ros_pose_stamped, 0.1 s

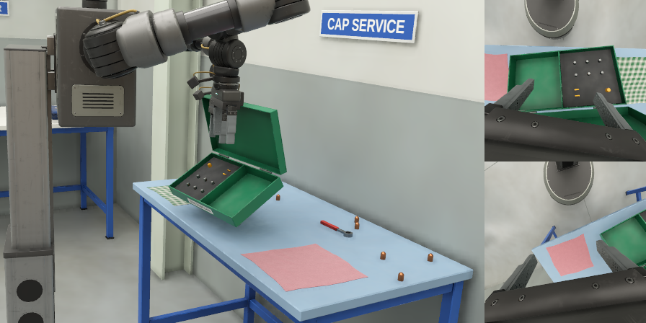R 368 -123 379, 0 0 -100, 0 100 0, 110. L 460 257 297, -7 -2 -100, 0 100 -2, 110. Base. Camera -57 -1538 659, 31 92 -23, 95 -31 5
right_pose: {position: {x: 0.3676, y: -0.1232, z: 0.3786}, orientation: {x: 0.000, y: -1.000, z: 0.001, w: 0.001}}
right_gripper: {position: 0.1100}
left_pose: {position: {x: 0.4598, y: 0.2571, z: 0.2971}, orientation: {x: 0.000, y: -0.999, z: 0.012, w: 0.033}}
left_gripper: {position: 0.1100}
base: {forward: 0.0000, left: 0.0000, turn_left: 0.000}

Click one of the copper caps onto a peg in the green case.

right_pose: {position: {x: 0.3663, y: -0.1246, z: 0.3789}, orientation: {x: 0.000, y: -1.000, z: 0.000, w: 0.000}}
left_pose: {position: {x: 0.4604, y: 0.2557, z: 0.3047}, orientation: {x: -0.001, y: -1.000, z: 0.006, w: 0.020}}
base: {forward: 0.0003, left: 0.0000, turn_left: 0.000}
